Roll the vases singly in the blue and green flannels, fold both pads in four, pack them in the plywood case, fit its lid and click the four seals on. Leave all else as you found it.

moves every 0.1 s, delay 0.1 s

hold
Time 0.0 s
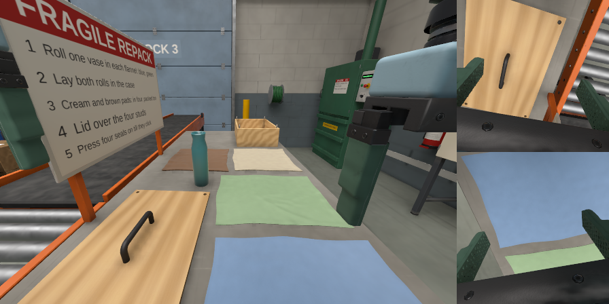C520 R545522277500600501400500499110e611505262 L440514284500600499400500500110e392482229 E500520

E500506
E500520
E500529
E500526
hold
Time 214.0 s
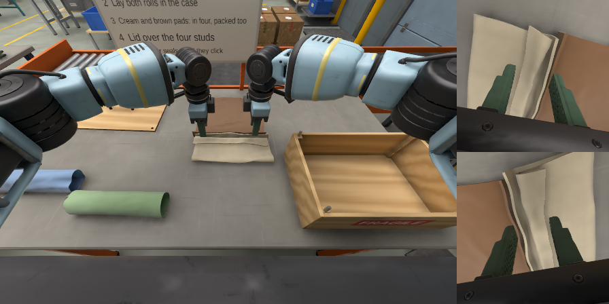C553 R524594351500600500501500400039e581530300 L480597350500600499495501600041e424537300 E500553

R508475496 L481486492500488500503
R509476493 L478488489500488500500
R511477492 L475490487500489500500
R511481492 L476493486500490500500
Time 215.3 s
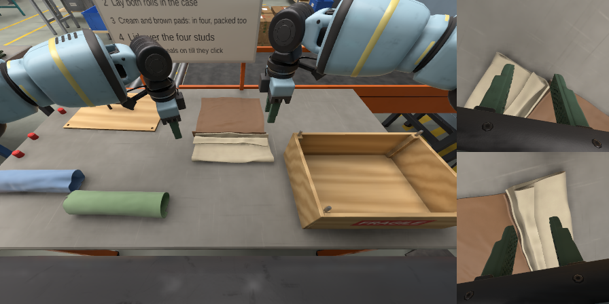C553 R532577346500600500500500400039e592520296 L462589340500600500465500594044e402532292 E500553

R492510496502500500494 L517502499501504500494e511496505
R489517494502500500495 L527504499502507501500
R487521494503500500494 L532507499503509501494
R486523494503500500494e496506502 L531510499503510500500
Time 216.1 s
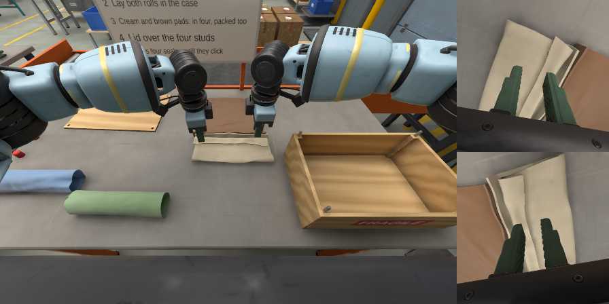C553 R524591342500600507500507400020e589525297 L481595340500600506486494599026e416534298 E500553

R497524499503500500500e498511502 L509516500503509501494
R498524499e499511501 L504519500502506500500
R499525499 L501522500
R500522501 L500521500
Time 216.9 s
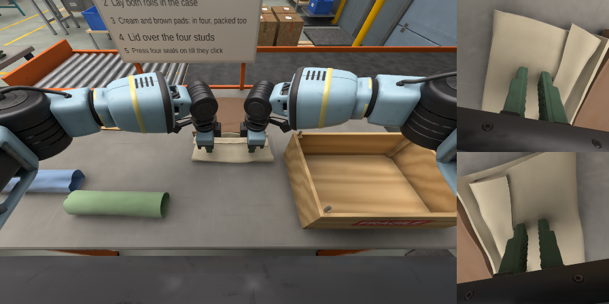C553 R522611341500600510500510400014e587534299 L486611340500600510499490600014e419542298 E500553

hold
hold
hold
R500502500 L500502500
R501503500 L500503500
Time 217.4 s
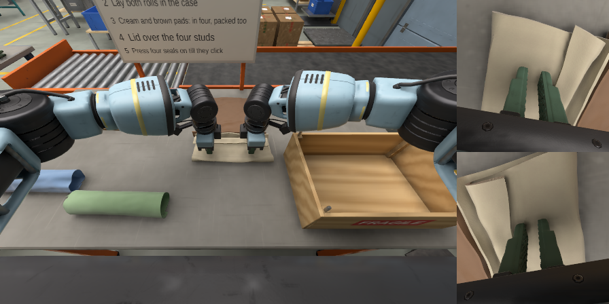C553 R522612341500599510500510401014e587535299 L486613340500599510499490599014e420543298 E500553

R501503500 L499503500
R500503500 L499504500
R500504500
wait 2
L500504499
R500504498 L500504497
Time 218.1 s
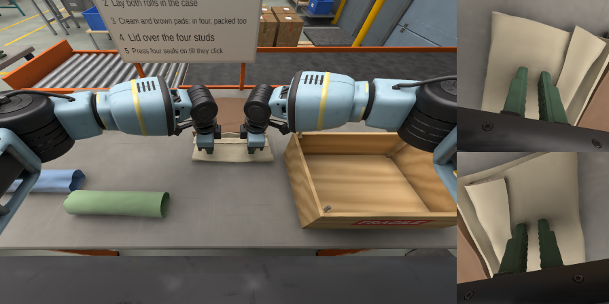C553 R522612341500599510500510401014e587536299 L486613340500599510499490599014e419543299 E500553

R500504494 L500504494
R500505490 L500505490
R500505487 L500505486
R501505485 L500505484
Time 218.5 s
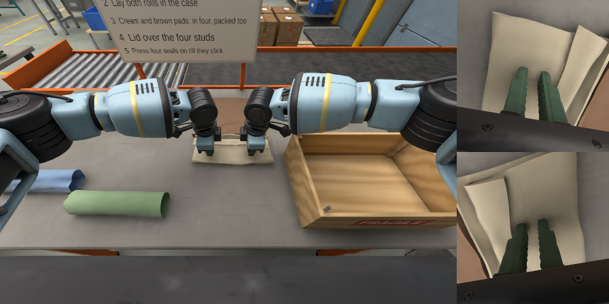C553 R522612338500599511500511401014e588535299 L486613337500599511499489599014e419543298 E500553

R501505483500500499500 L500505483
R501506481 L500506481
R500506480 L499506480
R500506480 L499506480
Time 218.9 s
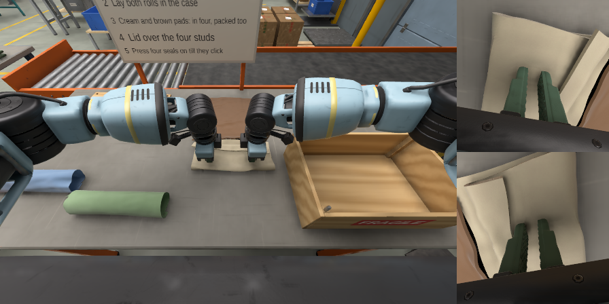C553 R522612332500599511500511401014e590535298 L486613330500599511499489599014e416543298 E500553

R501506480 L500506480
R501506481 L500507481
R501506483 L499507483
R501506485 L499506484
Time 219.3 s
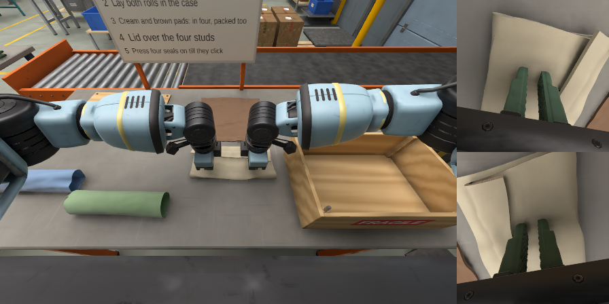C553 R522612323500599511500511401014e593534297 L486613322500599511499489599014e413544297 E500553

R501506488 L499506487
R501505491 L499506491
R501505494 L500506494
hold
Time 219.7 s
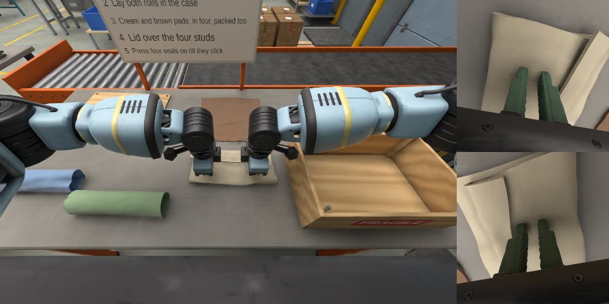C553 R522612320500599511500511401014e594534297 L486613319500599511499489599014e412544296 E500553

hold
hold
R501505499498500500505 L499506499499501500505
R501505501497499501500 L499506500497501501500
R501505502496499500509 L499506501496500501508
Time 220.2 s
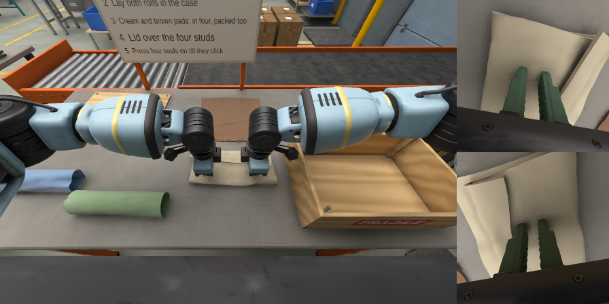C553 R522612320500599510500510401017e594534297 L486613319500599511500489599018e412544296 E500553

R501505503496500500500 L499505502496500501500
R500505503497500500508 L499505502497500500509
R501504505498500500500 L499505504498500500500
R500504504498500500509 L500505504498500500508
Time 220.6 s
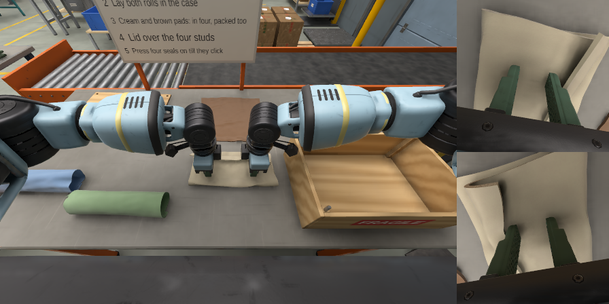C553 R522612321499600505501505400033e593535297 L486613320500600505500495600034e413544297 E500553

R500504506 L500505505
R500505505499500500509 L499505505499501501508
R501505506499500499500 L499505506499500501500
R501504505499500499508 L499505505499500500508
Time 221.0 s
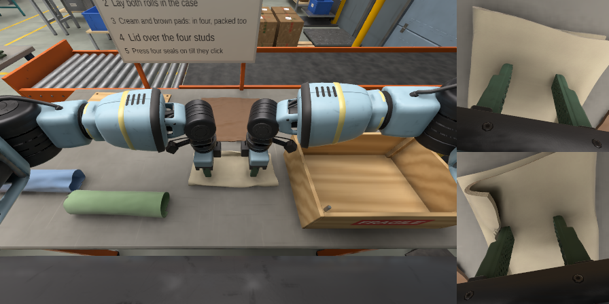C553 R522612323499600503501503400050e593536297 L486613322500600503500497600050e414544297 E500553

R500504506499500500500 L499505505
R500504505499500500509 L499505505499500500509
R501505506 L499505506
R501505505500500500508 L500505505500500501508
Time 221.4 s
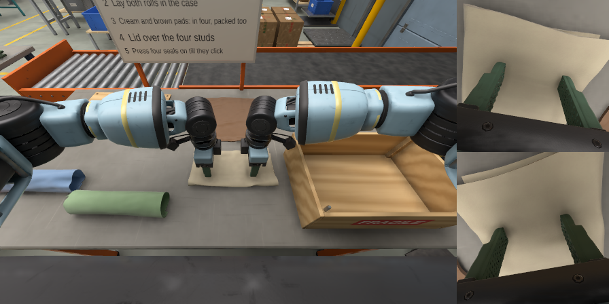C553 R522612325500600501501501400065e591536298 L486613324500600501500499600066e415545297 E500553

R501504506 L499505506
R500504505500500500509 L499505505500500500509
R500505506 L499504506
R500505506499500499509 L500505505500500500508
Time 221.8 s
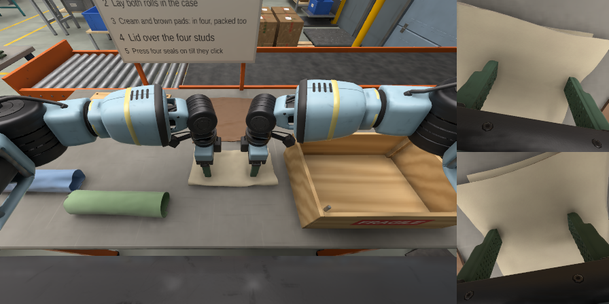C553 R522612327499600501500501400081e591537298 L486613326500600501500499600082e416545297 E500553

R501504506 L500505506
R501504505500499500508 L500504505500500501508
R501504506 L500504506
R501504505500500500506 L500504505501500500506
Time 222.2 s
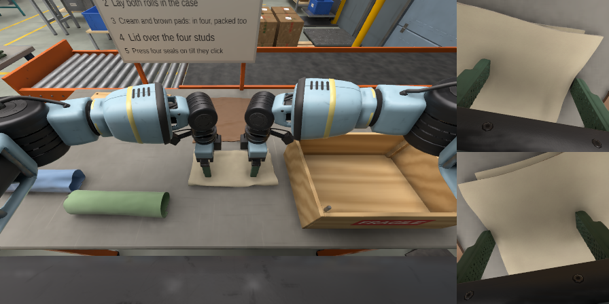C553 R522613329500600500501500400098e590537298 L486613327500600500500500600098e417545298 E500553

R500505505 L499504506
R500504504
hold
hold
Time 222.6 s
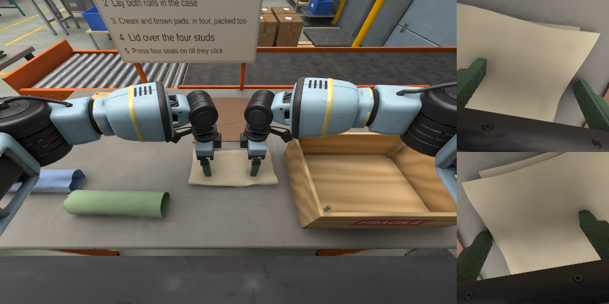C553 R522613330500600499501499400104e589538298 L486613329500600499500501600105e417545298 E500553

hold
R499504502 L499504502
R498503502 L497504502
R494503502 L493504502
R490503502 L489504502
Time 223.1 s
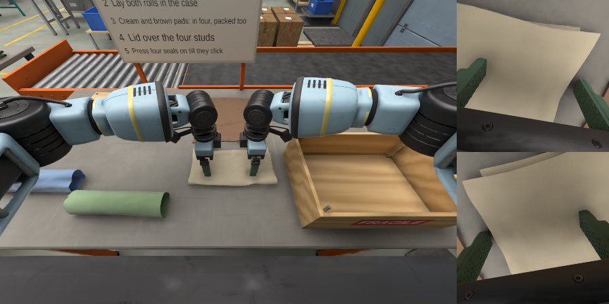C553 R521613330500600499501499400104e589538298 L486613329500600499500501600104e417545298 E500553

R486503501 L484504501
R483503501 L481503501
R480503501 L479503501
R477503501 L477504501
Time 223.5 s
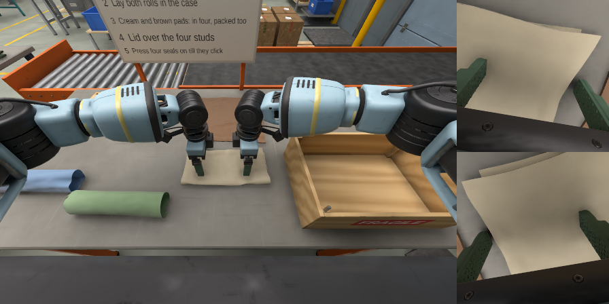C553 R515613330500600499501499400104e584538300 L479613329500600499500501600104e412545296 E500553

R476503501 L475504501
R475503501 L473503500
R473503501 L472504500
R472503501 L472504501
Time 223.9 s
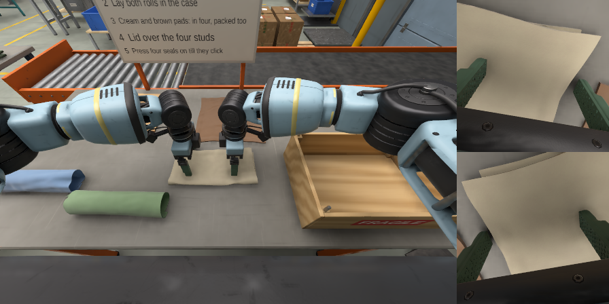C553 R505613330500600499501499400104e575540301 L469613329500600500500500600104e404545293 E500553

R473503501 L472503501
R473503502 L472503500
R474503502 L473504500
R475503501 L474504500
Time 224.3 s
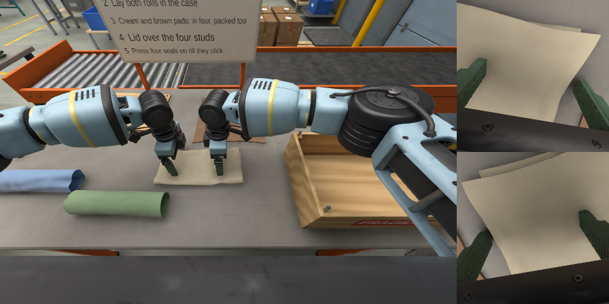C553 R493613330500600499501499400104e564542301 L458613329500600500500500600104e395545288 E500553

R476503501 L476503500
R478503501 L478503500
R481503501 L480504501
R485503501 L484504501
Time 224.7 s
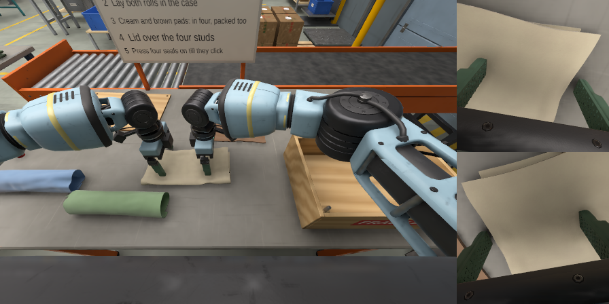C553 R483613330500600498501498400104e553543300 L447613329500600500500500600104e388544283 E500553

R488503501 L487503500
R491503501 L490503500
R494503501 L494504500
hold
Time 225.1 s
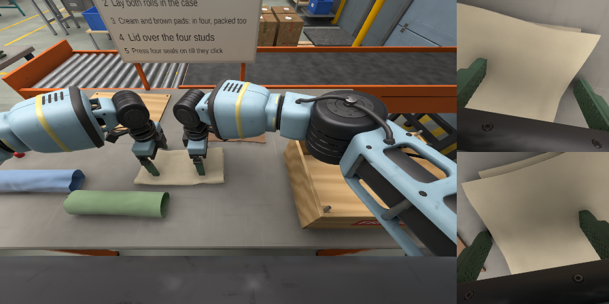C553 R480613330500600499501499400104e549544300 L444613329500600500500500600104e386544281 E500553

hold
R499495501502501500500 L499496500501500501500
R499487501503502500497 L499488500501500501497
R500483501503505500500 L498481500
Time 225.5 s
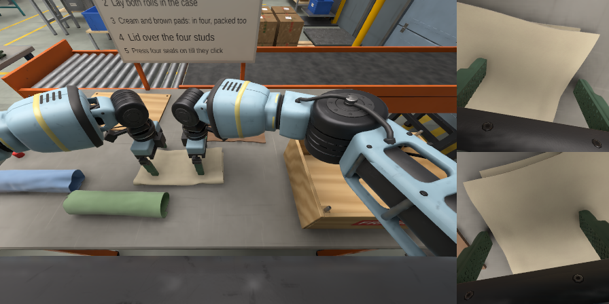C553 R479610330500600500500500400101e550542299 L444611329499600500500500600101e385543280 E500553

R501483500502509500494 L497477500501500500496
R502486499501512500500 L492478500
R502489498500515500495 L485482500500500500495
R503492497500516501500e507492501 L477485499
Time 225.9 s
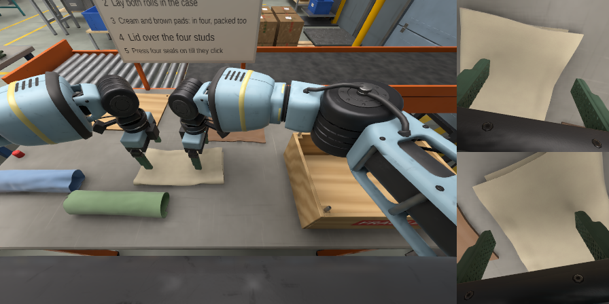C553 R480604330500600502485502401090e551539300 L441602329499600501500499600093e383540279 E500553

R505493496500516501494 L472486499500500500495
R506494496500516500500 L468487499
R506495496500516500495 L465488499500500501495e484492482
R506496496500516500500 L464488498
